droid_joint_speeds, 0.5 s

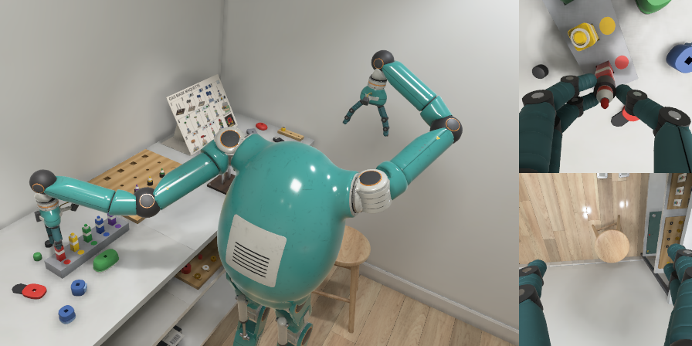R joints 115 51 -52 99 119 -115 -6, 361 -89 1233, 0 0 -100, 0 100 0, 126, tips 0 -75 146, 12 74 147, -12 74 147. L joints -52 22 109 58 -133 106 123, -450 588 893, 1 0 -100, -44 -90 0, 18, tips 0 19 146, 12 -17 147, -12 -14 147. Torso joints 475. Base. Camera -1047 -434 1896, 74 39 -55, 52 -85 9

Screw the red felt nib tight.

[0.01, 0.00, 0.00, 0.00, 0.00, 0.00, 0.01, 0.00, 0.000, 0.000, 0.000, 0.000, 0.000, 0.000, 0.000, 0.000, 0.000, -0.15, -0.03, -0.29, -0.03, 0.33, -0.15, -2.11, 1.00, 0.000, -0.030, -0.010, 0.000, 0.026, -0.010, 0.000, 0.012, -0.007, -0.002, 0.000, 0.000, 0.000]
